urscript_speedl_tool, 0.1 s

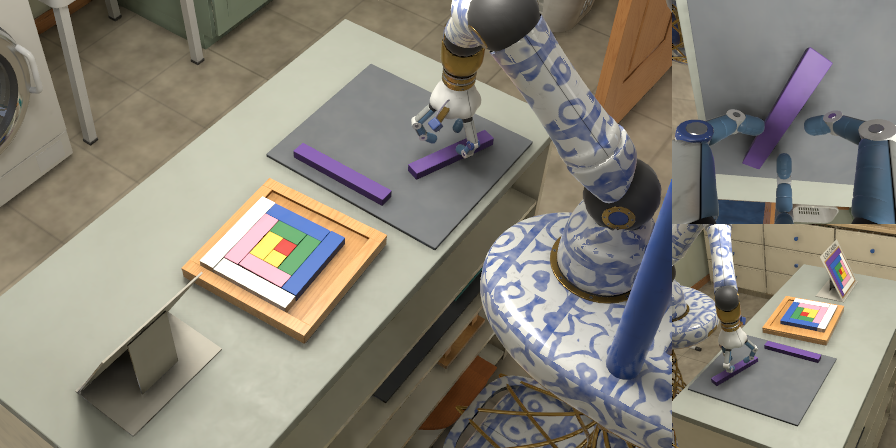R 203 1270 1320, -2 100 0, -52 -2 86, 48, tips 0 -32 133, 28 16 132, -27 16 132. Base. Camera 1315, -1 75 66, 100 1 0

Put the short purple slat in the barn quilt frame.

speedl(in_tool([-0.009, -0.001, 0.061, 0.05, -0.07, 0.00]), a=5)
rq_move(169)
set_thumb([0.000, 0.000, 0.000])
set_index([0.000, 0.000, 0.000])
set_middle([0.000, 0.000, 0.000])
set_base([0.000, 0.000, 0.00])
